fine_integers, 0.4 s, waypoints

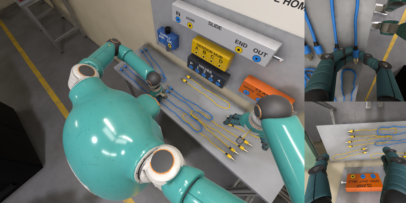R 335 -334 1060, 12 -1 -99, -1 100 -1, 126, tips 0 -75 146, 12 74 147, -12 74 147. L 307 146 777, 2 7 -100, -100 -4 -3, 11, tips 0 16 145, 12 -13 146, -12 -11 146. Base. Camera 12 -297 1675, 25 44 -86, 73 -67 -13
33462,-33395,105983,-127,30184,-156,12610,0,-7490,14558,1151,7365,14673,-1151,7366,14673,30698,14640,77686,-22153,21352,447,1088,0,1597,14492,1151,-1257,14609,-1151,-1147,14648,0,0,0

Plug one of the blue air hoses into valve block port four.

33535,-33393,106033,-128,30181,-155,12610,0,-7487,14560,1152,7360,14675,-1151,7360,14675,30861,14755,77847,-22120,21248,410,33,0,-272,13660,1151,-10,14076,-1151,162,14015,-12,-10,1
